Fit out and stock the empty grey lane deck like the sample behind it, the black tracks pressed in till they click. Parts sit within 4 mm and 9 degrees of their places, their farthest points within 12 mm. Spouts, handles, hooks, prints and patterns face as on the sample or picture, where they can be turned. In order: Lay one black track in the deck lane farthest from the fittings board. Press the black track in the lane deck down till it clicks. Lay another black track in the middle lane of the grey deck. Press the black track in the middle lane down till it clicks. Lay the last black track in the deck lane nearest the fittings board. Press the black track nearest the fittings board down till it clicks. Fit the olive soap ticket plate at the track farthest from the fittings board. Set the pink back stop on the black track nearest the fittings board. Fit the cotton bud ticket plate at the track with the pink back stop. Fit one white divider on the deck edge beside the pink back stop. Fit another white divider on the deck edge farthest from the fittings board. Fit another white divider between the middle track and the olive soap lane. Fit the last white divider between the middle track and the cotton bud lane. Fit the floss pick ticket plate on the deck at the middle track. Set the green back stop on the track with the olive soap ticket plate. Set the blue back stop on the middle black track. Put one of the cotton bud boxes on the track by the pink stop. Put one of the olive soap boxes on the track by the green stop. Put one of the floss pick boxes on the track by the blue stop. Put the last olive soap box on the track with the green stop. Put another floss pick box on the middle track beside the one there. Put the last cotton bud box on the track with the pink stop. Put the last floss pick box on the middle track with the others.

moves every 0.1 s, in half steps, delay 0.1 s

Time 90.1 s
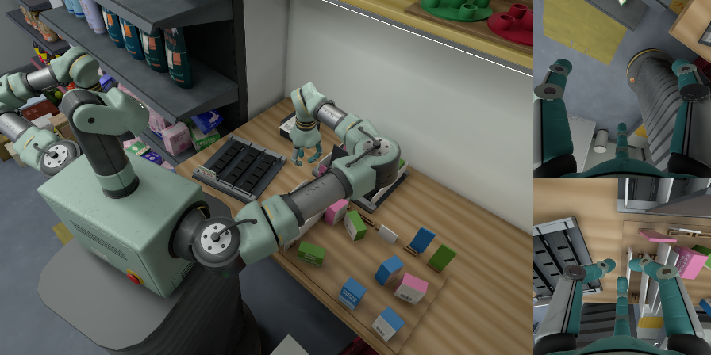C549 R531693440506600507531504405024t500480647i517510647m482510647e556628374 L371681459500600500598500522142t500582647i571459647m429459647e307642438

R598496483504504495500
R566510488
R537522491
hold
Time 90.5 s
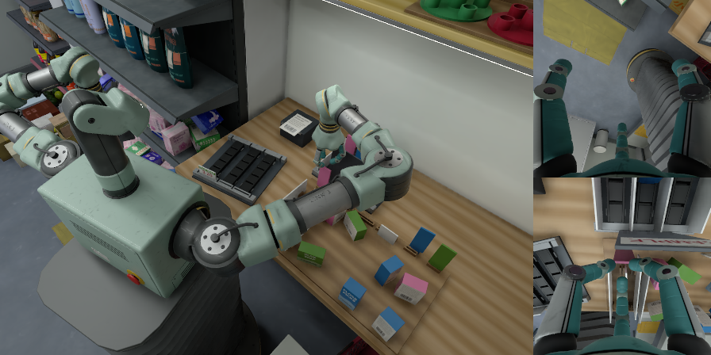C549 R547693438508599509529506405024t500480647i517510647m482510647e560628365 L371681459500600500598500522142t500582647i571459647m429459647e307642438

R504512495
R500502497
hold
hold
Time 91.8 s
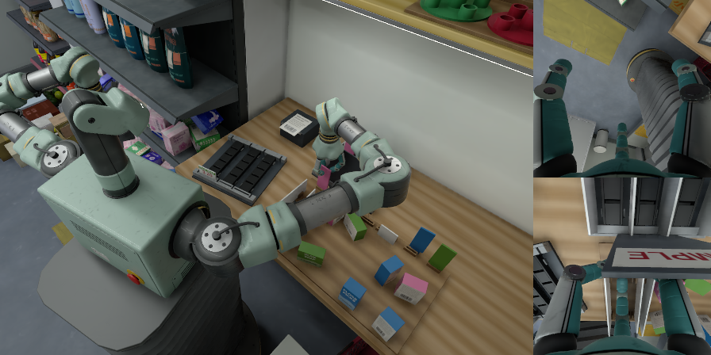C549 R547702438508599509529506404024t500480647i517510647m482510647e561634365 L371681459500600500598500522142t500582647i571459647m429459647e307642438

hold
Rt500504500i496498500m504498500
Rt500505500i495497500m504497500
Rt500505500i495497500m504497500
Rt500505500i495497500m505497500
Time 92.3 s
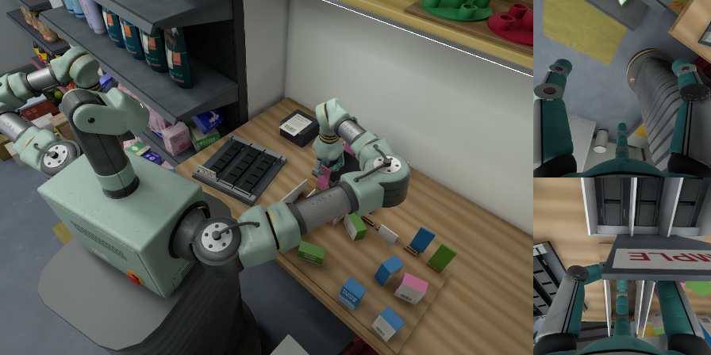C549 R547702439508599509529506404017t500484647i514508647m485509647e561634365 L371681459500600500598500522142t500582647i571459647m429459647e307642438

Rt500505500i495497500m505497500
Rt500505500i495497500m505497500
Rt500505500i495497500m501500500
Rt500506499i494497499
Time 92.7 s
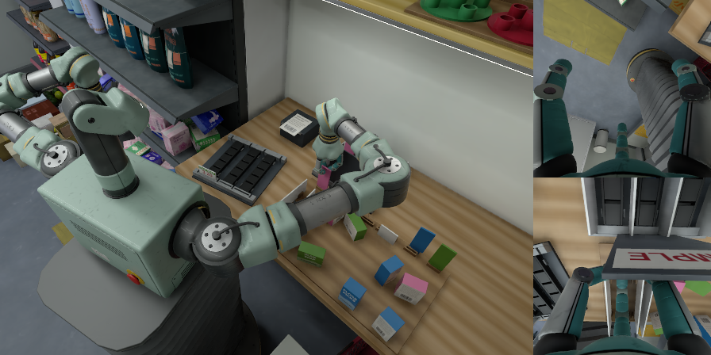C549 R547702439508599509529506404008t500489647i510505648m489507648e561634365 L371681459500600500598500522142t500582647i571459647m429459647e307642438

Rt500507499i494497499
Rt500504497i494497496m508495496
Rt500507495i489494492m514491493
Rt500510493i486492489m517489490
R500496497
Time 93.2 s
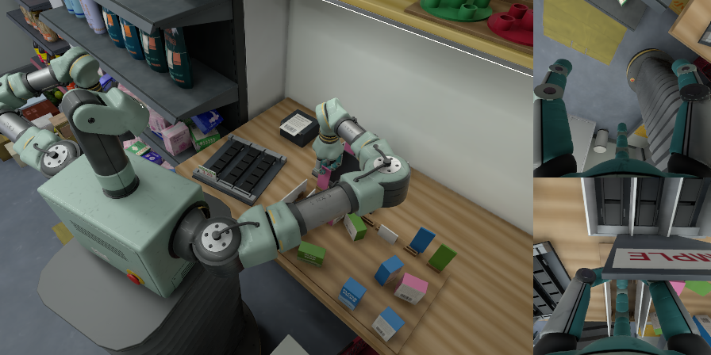C549 R547702439508599509529506404002t500492646i506503646m489506647e561634365 L371681459500600500598500522142t500582647i571459647m429459647e307642438

R500482497i487493491
R500462497
R498434499
R493414499
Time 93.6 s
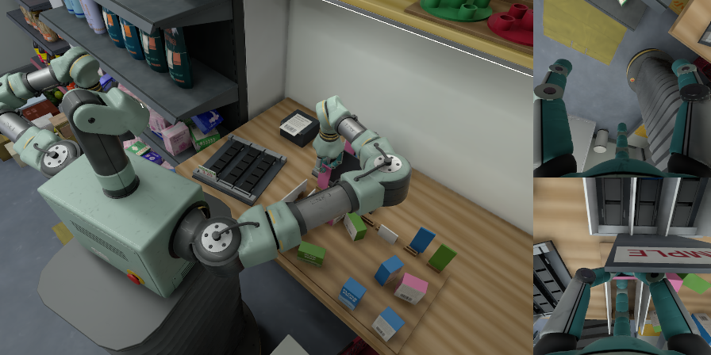C549 R547699439508599509529506404002t500492646i506502646m489506647e561633365 L371681459500600500598500522142t500582647i571459647m429459647e307642438

R471400505500496500500
R443402511499494502500
R408430519499490502500
R383466525498488503500
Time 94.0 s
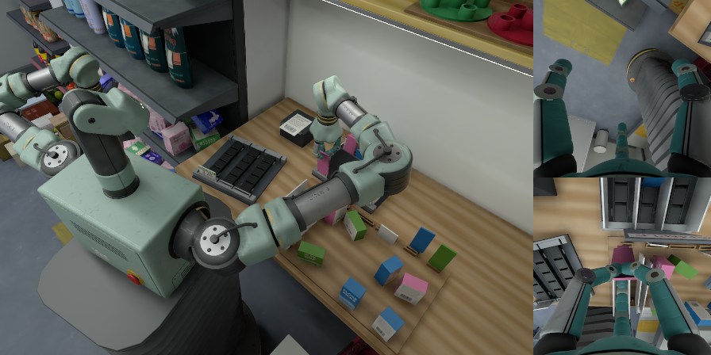C549 R542684440508599509530506405002t500493646i506502646m489506647e559625366 L371681459500600500598500522142t500582647i571459647m429459647e307642438

R371500528496486502500
R367518529496486502500
R367528529498486503500
R366530527498486503500
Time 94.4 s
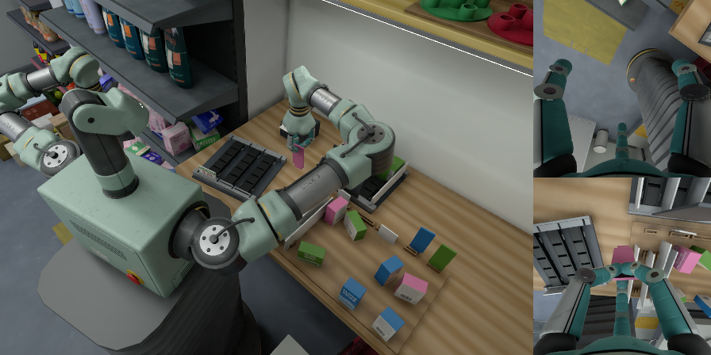C549 R521683445506600508538505407002t500493646i506502646m489506647e552622377 L371681459500600500598500522142t500582647i571459647m429459647e307642438

R369530526498486503500
R372528526498486503500
R387532523499486502500
R408534519500490503500
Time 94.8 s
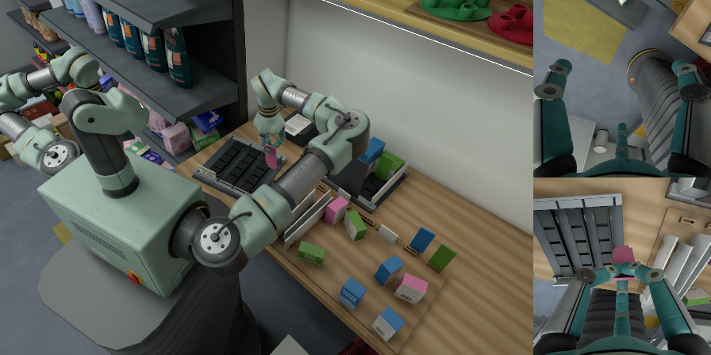C549 R499689450504600506545504411002t500493646i506502646m489506647e543624391 L371681459500600500598500522142t500582647i571459647m429459647e307642438

R440536511
R469534504500496503500
R490524500
hold
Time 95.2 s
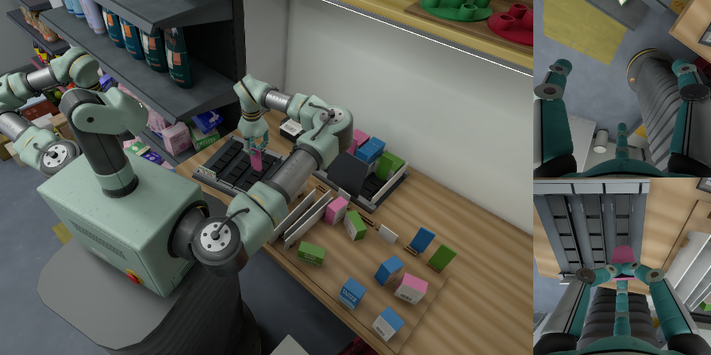C549 R489695452503600506548504413002t500493646i506502646m489506647e537628399 L371681459500600500598500522142t500582647i571459647m429459647e307642438

R500502497
hold
hold
hold
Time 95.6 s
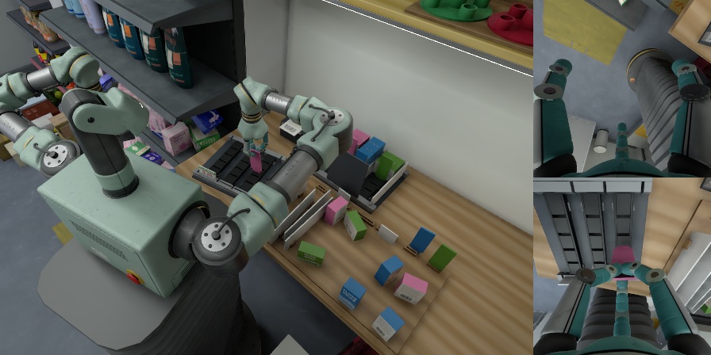C549 R489696452503600506549504413002t500493646i506502646m489506647e536630399 L371681459500600500598500522142t500582647i571459647m429459647e307642438

R502498497497502500500
R501498498495502503500
R501498498488504506500
R500500500487504507500
R501500498487504507500
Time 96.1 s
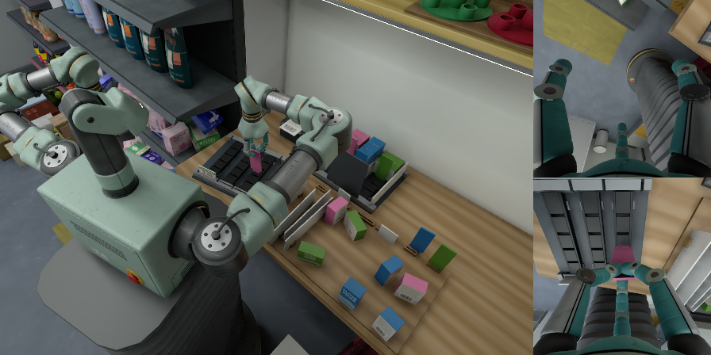C549 R489696452502600503548502412002t500493646i506502646m489506647e536630400 L371681459500600500598500522142t500582647i571459647m429459647e307642438

R501500498491504505500
hold
hold
hold
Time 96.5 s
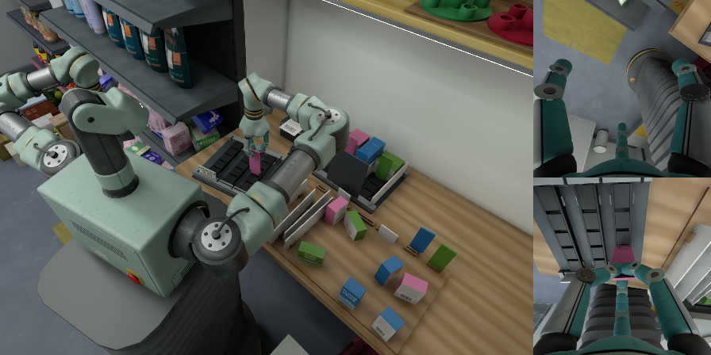C549 R488697453498600497546498411002t500493646i506502646m489506647e535631401 L371681459500600500598500522142t500582647i571459647m429459647e307642438

R501502496499500502500
R502506497
R502510497
R502510497
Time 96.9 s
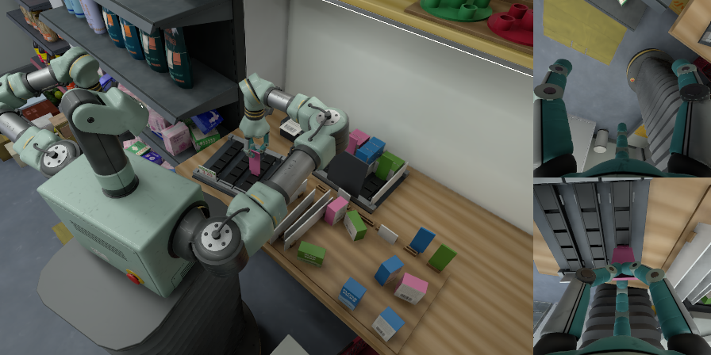C549 R489697452498600496546497411002t500493646i506502646m489506647e535631401 L371681459500600500598500522142t500582647i571459647m429459647e307642438

R500510497
R500510497
hold
hold
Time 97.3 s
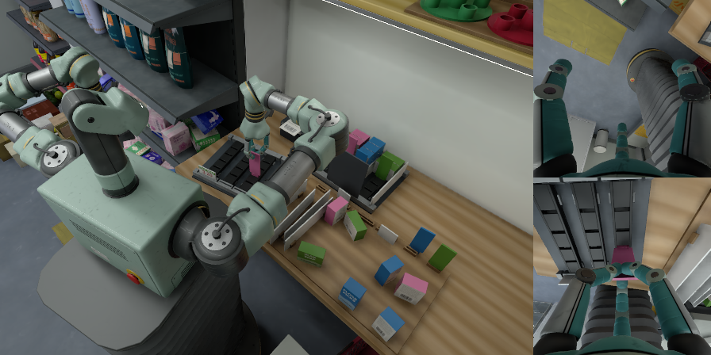C549 R489699453498600496546497411002t500493646i506502646m489506647e535632401 L371681459500600500598500522142t500582647i571459647m429459647e307642438

R501500496
hold
hold
hold
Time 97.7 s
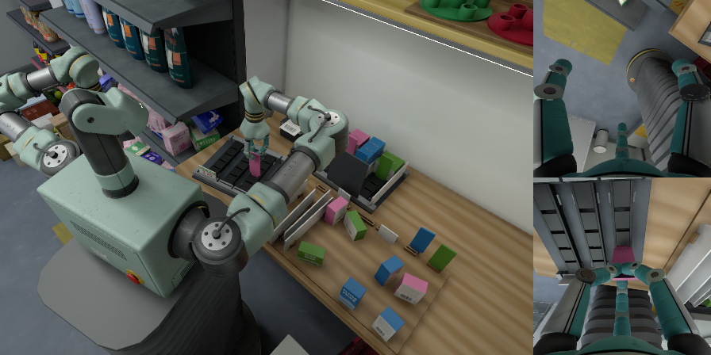C549 R488700452498600496546497411002t500493646i506502646m489506647e535633401 L371681459500600500598500522142t500582647i571459647m429459647e307642438

R502504497t500512493i484492489m519489488
R501510498t500520487i475487479m528484478
R500516497t500524484i470484474m532481473
R500518497
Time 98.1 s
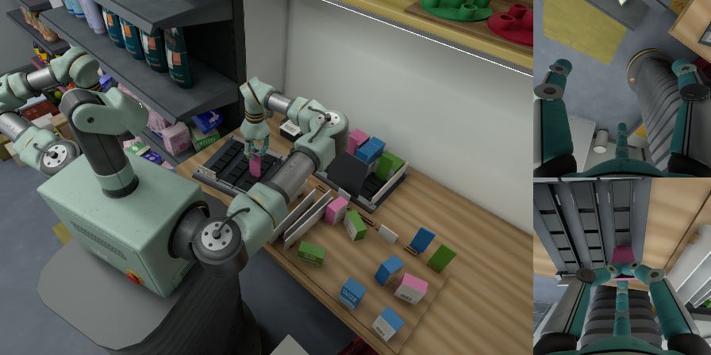C549 R489701452498600496546497411000t500493645i506502645m490506647e535633401 L371681459500600500598500522142t500582647i571459647m429459647e307642438

R501518496
R502518497502500501500
hold
Ri471484474
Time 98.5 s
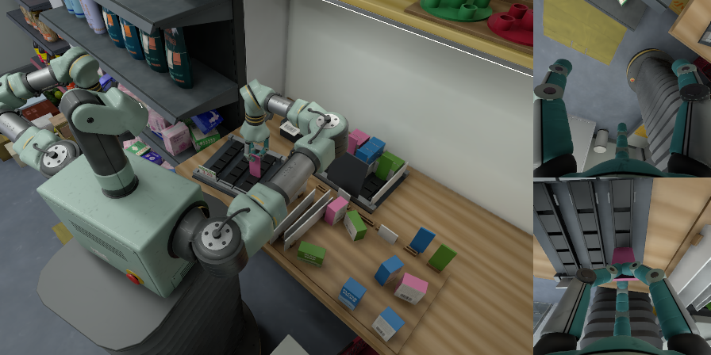C549 R489702452497600496546498411000t500494645i506502645m490506646e535635401 L371681459500600500598500522142t500582647i571459647m429459647e307642438

R501504496
R500498497
R500496497
hold
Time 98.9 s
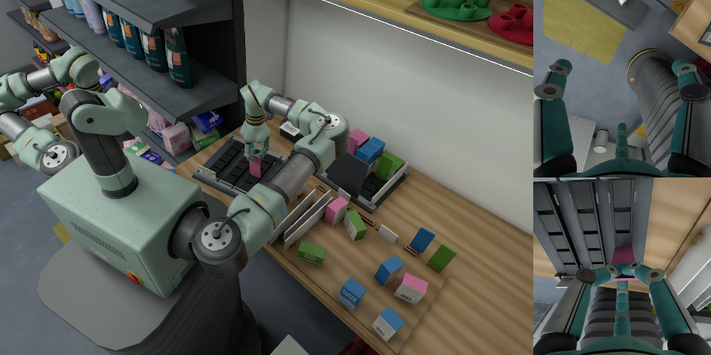C549 R489702452497600496546498411000t500494645i506502645m490506646e536635401 L371681459500600500598500522142t500582647i571459647m429459647e307642438

R501496496500500500500
hold
hold
hold
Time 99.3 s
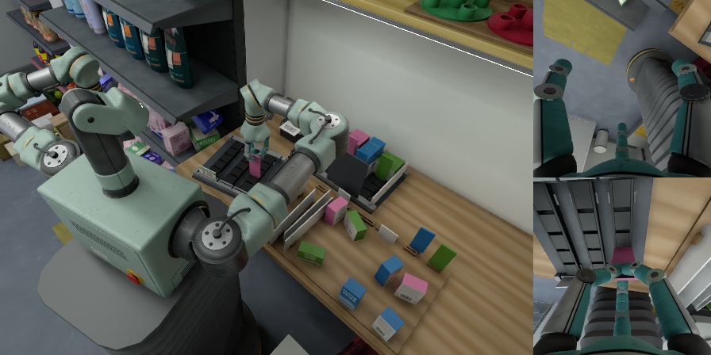C549 R489702452497600496546498411000t500494645i506502645m490506646e536635401 L371681459500600500598500522142t500582647i571459647m429459647e307642438

Rt500512493i484491489m518489489
Rt500499500i499500500m501500500
Rt500499500i501501500m499501500
Rt500498500i502501500m498501500
Rt500497499i503502499m498501499
Rt500492500i508505500m494503499
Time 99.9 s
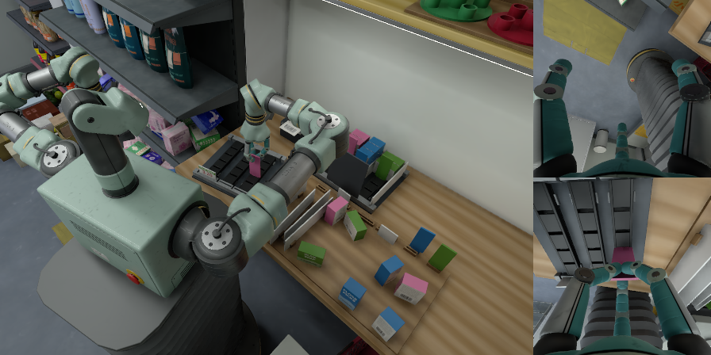C549 R489702452497600496546498411005t500491646i508503646m488508648e536634401 L371681459500600500598500522142t500582647i571459647m429459647e307642438

Rt500491501i509506501m493504499
R500498497t500493501i507505501m496502500
Rm499500500
Rt500498500
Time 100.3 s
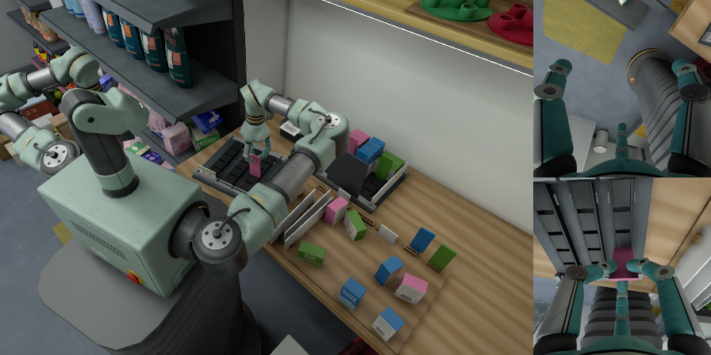C549 R489702452497600496546498411022t500482646i516508646m482511646e536634401 L371681459500600500598500522142t500582647i571459647m429459647e307642438

R501490498i501501500
R502472497
R512454492500510500500
R527442478500526500500
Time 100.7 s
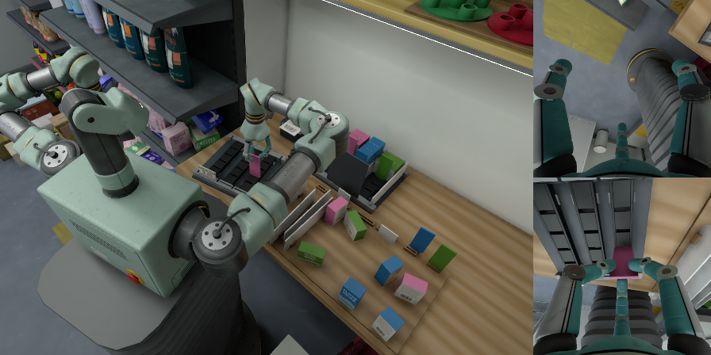C549 R489700452497600496546498411024t500480646i517510646m483510646e535634401 L371681459500600500598500522142t500582647i571459647m429459647e307642438

R553452463498548499500
R575474447500570497500
R593496438498586496500e569518429
R599508433498592496500
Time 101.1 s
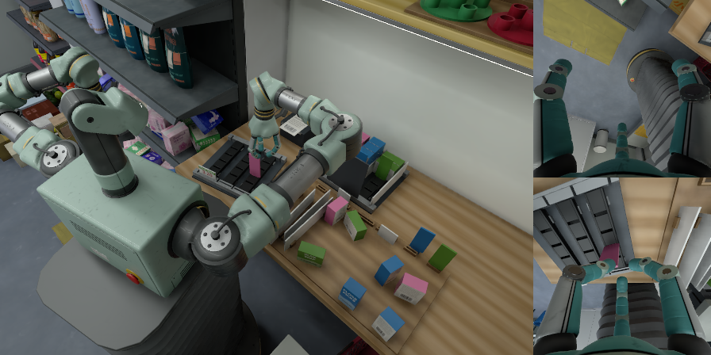C549 R497693447497600497519497402024t500480646i517510647m483510646e541629395 L371681459500600500598500522142t500582647i571459647m429459647e307642438

R600512432498594496500
R599510433498594496500
R598512432498596496500
R599510433498596496500
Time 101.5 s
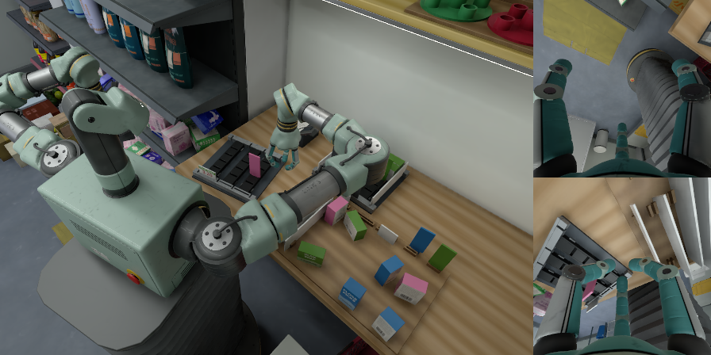C549 R514696436497600497466497406024t500480646i517510647m483510646e553634380 L371681459500600500598500522142t500582647i571459647m429459647e307642438

R600512432498596496500
R602512433498594496500
R600512432500594497500
R602510433500594497500
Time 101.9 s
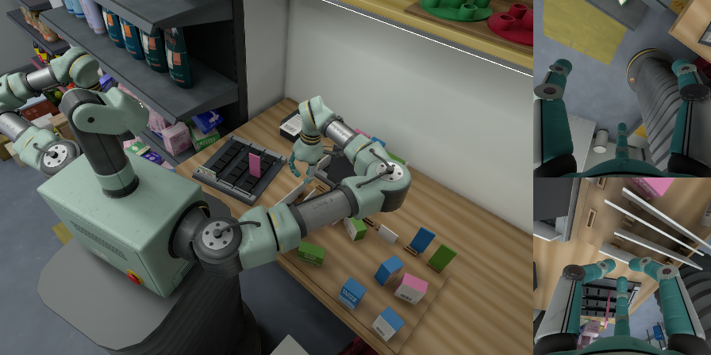C549 R531698425498600498421497438024t500480646i517510647m483510646e561637365 L371681459500600500598500522142t500582647i571459647m429459647e307642438

R600510432500596497500
R600512432500596497500
R599512433500596497500
R601512434500594497500
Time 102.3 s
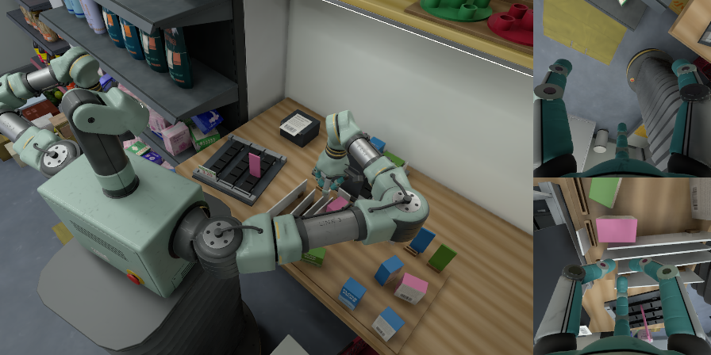C549 R548700415498600499401498489024t500480646i517510647m483510646e566641349 L371681459500600500598500522142t500582647i571459647m429459647e307642438

R599512433498594499500
R601510434498594499500
R599510433498594499500
R599510433500594497500
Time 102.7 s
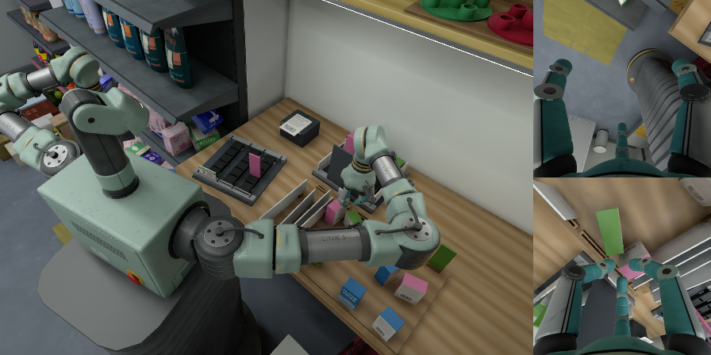C549 R564702404498600499409499542024t500480646i517510647m483510646e568644335 L371681459500600500598500522142t500582647i571459647m429459647e307642438

R599510433500594497500
R599512433500594497500
R593514438500588497500
R579520445500578497500
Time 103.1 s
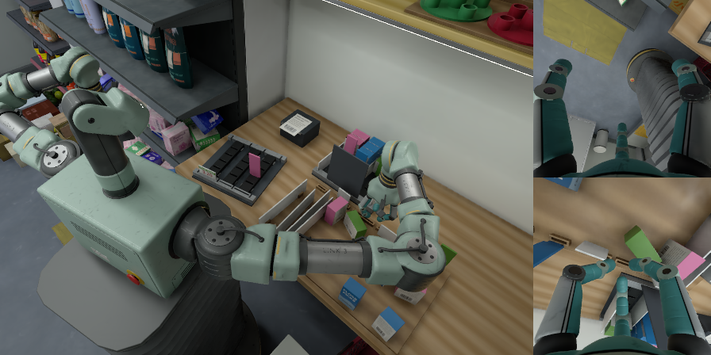C549 R581704393499600500444499583024t500480646i517510647m483510646e568646325 L372681459500600500598500522142t500582647i571459647m429459647e307642438

R559526458500560497500
R537532473500536497500
R517526488501518498500
R504516495500506500500
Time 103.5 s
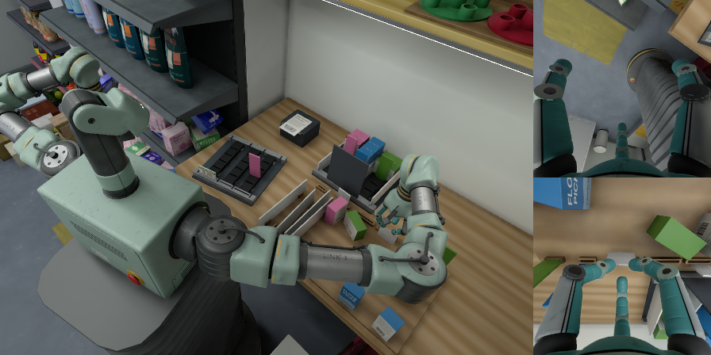C549 R591709386500600500474500597024t500480646i517510647m483510646e567648320 L372681459500600500598500522142t500582647i571459647m429459647e307642438

hold
hold
R498498499
R498498499
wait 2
R497498500
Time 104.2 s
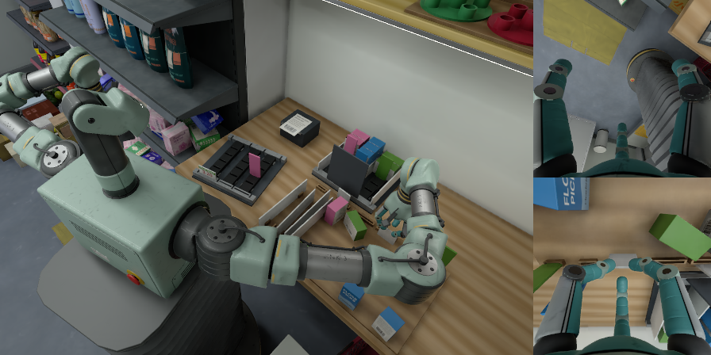C549 R591711386500600500476500597024t500480646i517510647m483510646e567649320 L372681459500600500598500522142t500582647i571459647m429459647e307642438

hold
hold
hold
R497512500
R498526503501500498500
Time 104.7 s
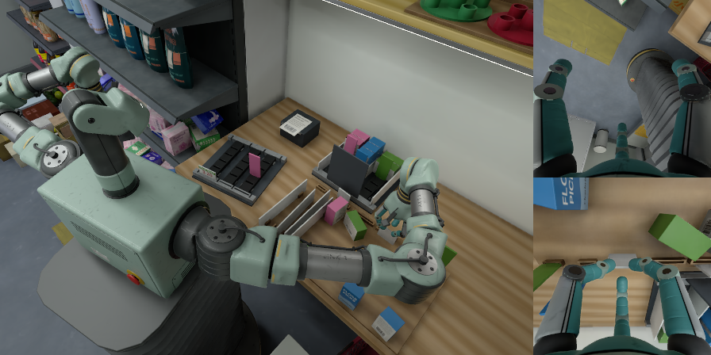C549 R591711387500600500476500597024t500480646i517510647m483510646e567649320 L372681459500600500598500522142t500582647i571459647m429459647e307642438

R498536503
R499534502
R498522499
R500510497
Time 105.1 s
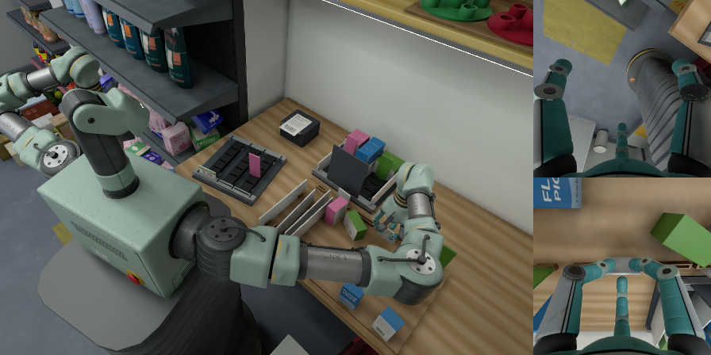C549 R591717387500600500476500597024t500480646i517510647m483510646e567651321 L372681459500600500598500522142t500582647i571459647m429459647e307642438

hold
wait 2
Rt500504500i496498500m503498500
Rm504498500
Rt500504500i496498500m504498500
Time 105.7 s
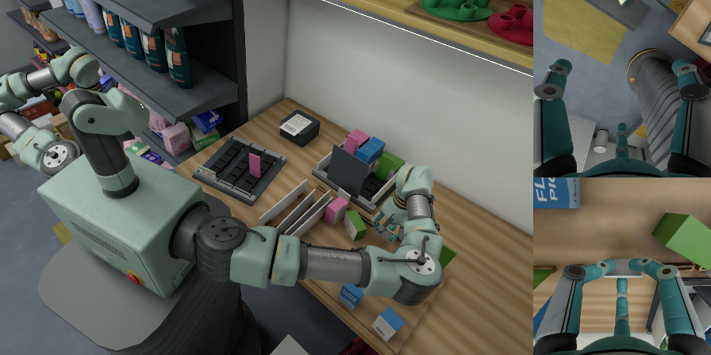C549 R591718387500600500476500597023t500481646i517509647m483510646e567652321 L372681459500600500598500522142t500582647i571459647m429459647e307642438

Rt500504500i496498500m504498500
Rt500504500i496498500m504498500
Rt500504500i496497500m504497500
Rt500504500i495497500m504497500
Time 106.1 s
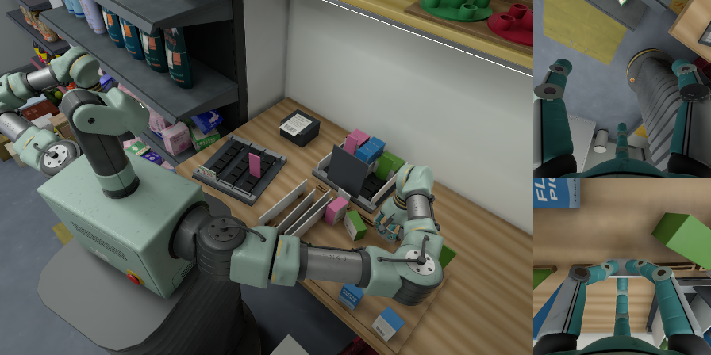C549 R591718387500600500476500597012t500487646i512507647m488507647e567652321 L372681459500600500598500522142t500582647i571459647m429459647e307642438

Rt500505500i495497500m505497500
Rt500499500i495497500m500500499
Rt500501500i497499499m503498499
Rt500505497i493497495m508495495
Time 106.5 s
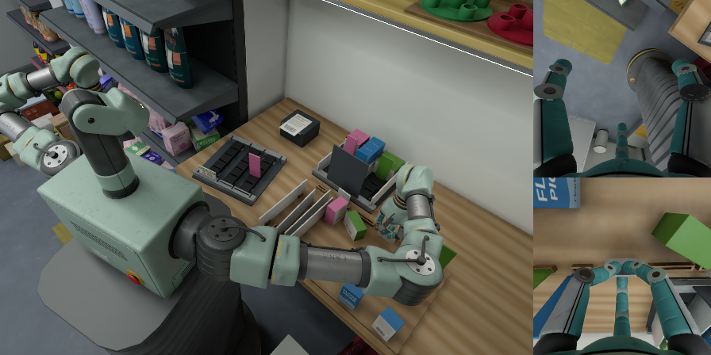C549 R591717387500600500476500597006t500489647i508504648m489506648e567652321 L372681459500600500598500522142t500582647i571459647m429459647e307642438

Rt500510495i489494492m514493492
R498496499t500511494i486493491m516491490
R498482499
R498462499
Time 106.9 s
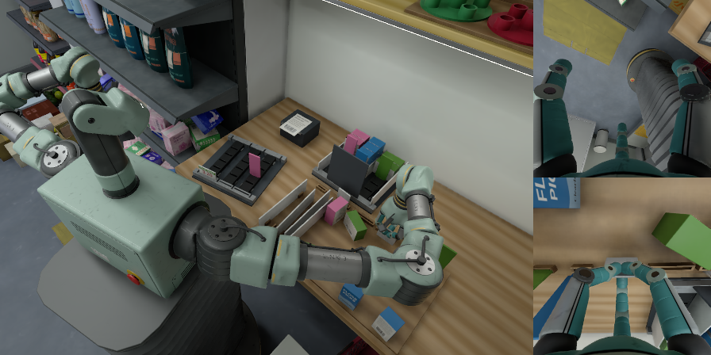C549 R591718387500600500476500597002t500491646i506502646m490505647e567652321 L372681459500600500598500522142t500582647i571459647m429459647e307642438

R497434500
R492412501500494500500i487495492
R475394509500480500500
R455390515498462499500
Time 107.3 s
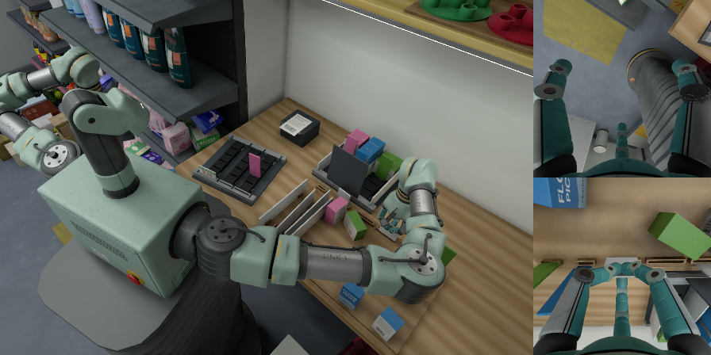C549 R591709387500600500475500597001t500491646i506502646m490505647e567649320 L372681459500600500598500522142t500582647i571459647m429459647e307642438

R429412528498440499500e501460518
R410442536498424499500
R396474540499412502500
R394490541499408502500
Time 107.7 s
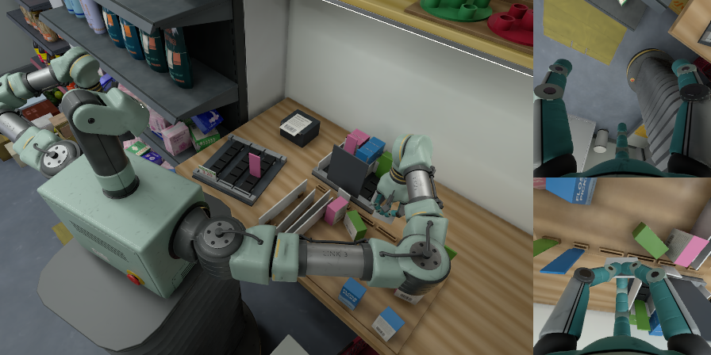C549 R582694391501600500449500586001t500491646i506502646m490505647e567642322 L372681459500600500598500522142t500582647i571459647m429459647e307642438

R392498542499408502500
R392500542500408500500
R392502542500408500500
R392502542499408502500
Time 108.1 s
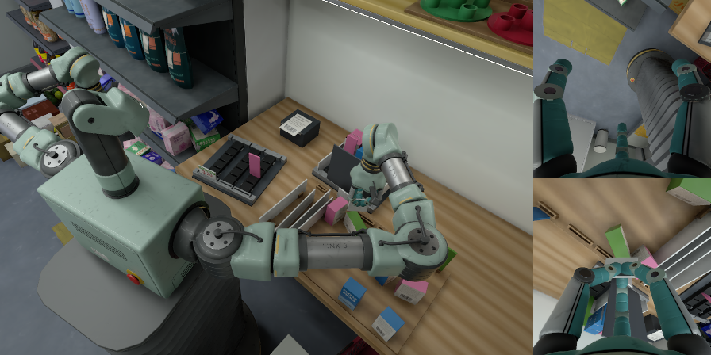C549 R564693399501600500412501548001t500492646i506502646m490505647e568641329 L372681459500600500598500522142t500582647i571459647m429459647e307642438

R394502541499408502500
R394500541499408502500
R394500541500408503500e491486575
R392500542500408503500
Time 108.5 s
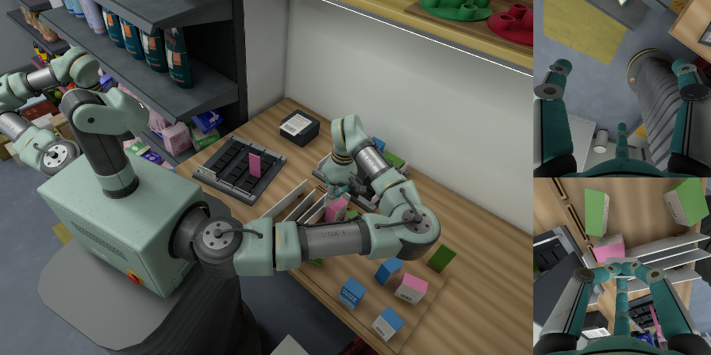C549 R546694406501600499400501497001t500492646i506502646m490505647e567640339 L371681459500600500598500522142t500582647i571459647m429459647e307642438

R395502542500410503500
R395500542500410500500
R395500542500410500500
R394500541500408500500
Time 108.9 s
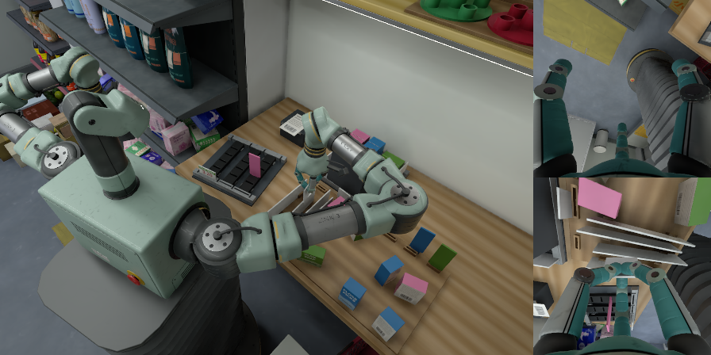C549 R529695413500600499415500447001t500492646i506502646m490505647e565637353 L371681459500600500598500522142t500582647i571459647m429459647e307643438

R394500541499408502500
R394502541500408503500
R394502541500408503500i487496493m515491491
R395502542502408501500
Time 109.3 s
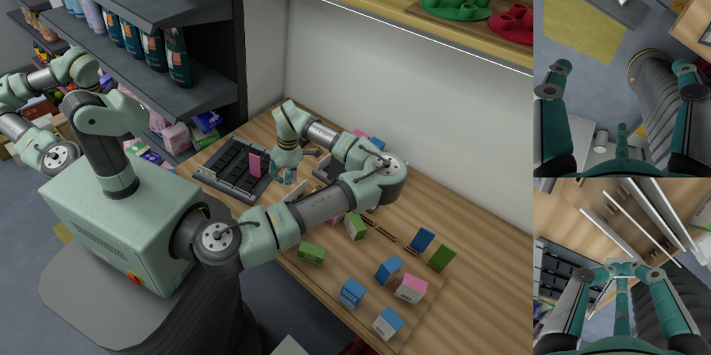C549 R511695420501600499454500411001t500492646i506502646m490505647e559635370 L371681459500600500598500522142t500582647i571459647m429459647e307643438

R395500542500408500500
R396504540500410500500
R398518539499412502500
R405538537500416503500
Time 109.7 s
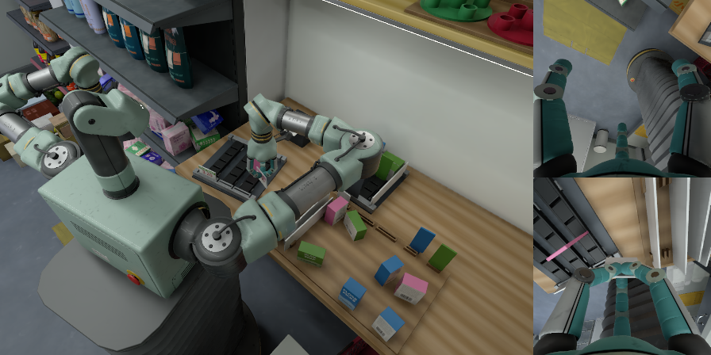C549 R493696428501600499506499400001t500492646i506502646m490505647e549633386 L371681459500600500598500522142t500582647i571459647m429459647e307643438

R425558527500434503500
R451572517502456501500
R477566507502478501500
R492552501
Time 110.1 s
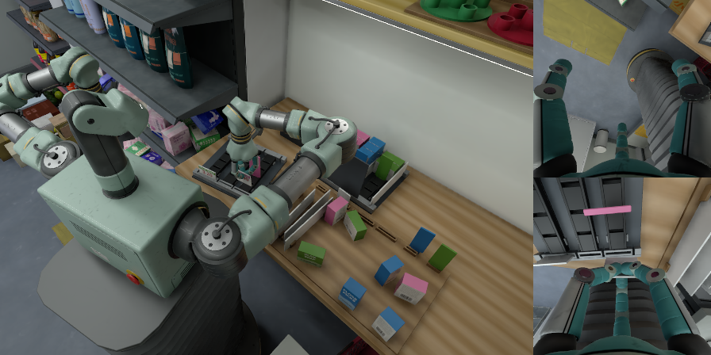C549 R479704434501600499545499411001t500492646i506502646m490505647e539636398 L371681459500600500598500522142t500582647i571459647m429459647e307643438

R498528499
hold
R500502497500500500500
R500498497
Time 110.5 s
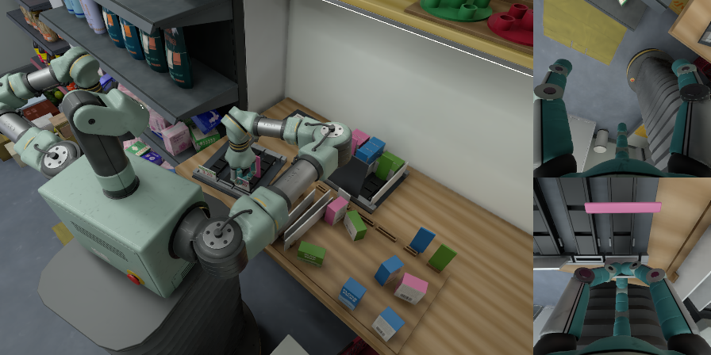C549 R478711434500600500549500413001t500492646i506502646m490505647e538641399 L371681459500600500598500522142t500582647i571459647m429459647e307643438

hold
hold
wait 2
R504496495
hold
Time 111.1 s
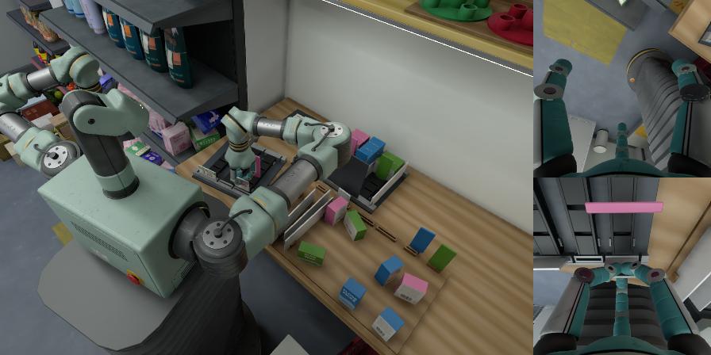C549 R478711434500600499549499413001t500492646i506502646m490505647e538641399 L371681459500600500598500522142t500582647i571459647m429459647e307643438

hold
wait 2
R501500496498500503500
R501502496495502506500
R499502494493502509500
